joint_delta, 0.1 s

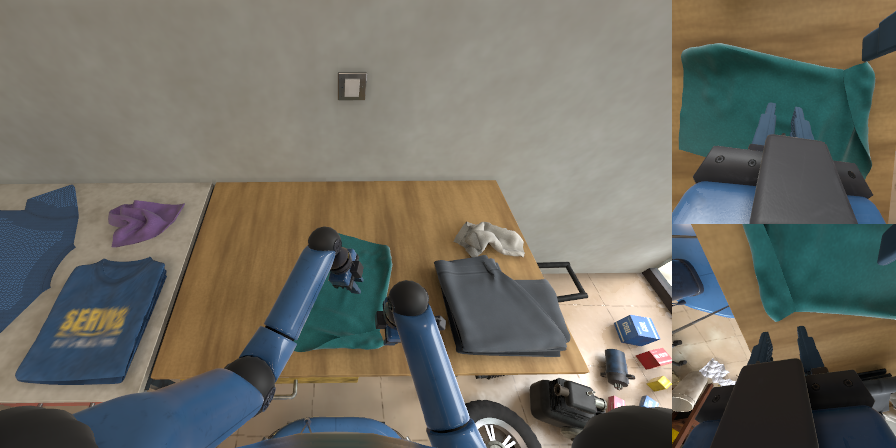R joints -15 -10 119 1 -105 -74, 366 -136 874, 5 2 -100, 100 -1 5, 38. L joints -24 17 84 20 -91 -79, 500 -58 876, 0 -37 -93, -96 25 -10, 25. Torso joints 732. Base. Head 0 52. Camera 106 0 1652, 62 0 -79, 0 -100 0

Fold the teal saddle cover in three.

R496517495492459501500 L500500501500500500500 B500500500 E499500
